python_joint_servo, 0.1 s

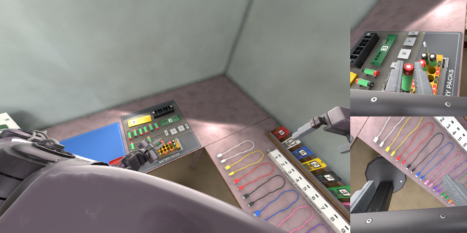R joints -19 130 25 116 -72 33 137, 418 -324 1256, 0 0 -100, 0 -100 0, 110. L joints 10 65 -89 113 51 -17 21, 373 203 943, 84 -25 -48, -45 -82 -35, 17. Torso joints 908. Base. Head 20 54. Camera 123 25 1609, 54 20 -81, 34 -94 0
right.servo_j([-0.334, 2.261, 0.441, 2.025, -1.265, 0.578, 2.388])
right.gripper.move(0.110)
left.servo_j([0.167, 1.137, -1.554, 1.977, 0.882, -0.296, 0.372])
left.gripper.move(0.017)
torso.move(0.908)
base.move(0.000, 0.000, 0.000)
head.move(0.351, 0.950)

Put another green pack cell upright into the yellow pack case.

left.servo_j([0.083, 0.941, -1.515, 1.892, 1.111, -0.288, 0.440])
left.gripper.move(0.010)
